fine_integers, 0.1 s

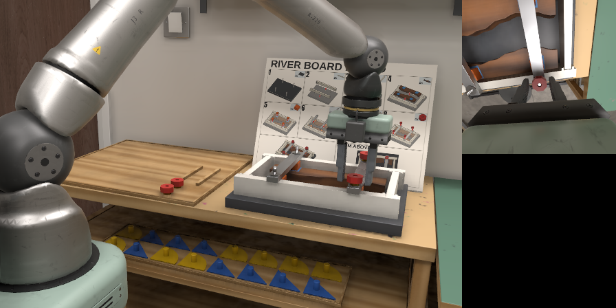R 454 -386 96, 0 0 -100, -8 -100 0, 41. Base. Camera -430 -472 375, 90 35 -27, 36 -93 2
45401,-38629,9605,-31383,1319,1,4106,0,0,0

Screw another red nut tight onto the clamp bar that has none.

45391,-38343,11120,-31396,975,0,4106,1,-26,-1
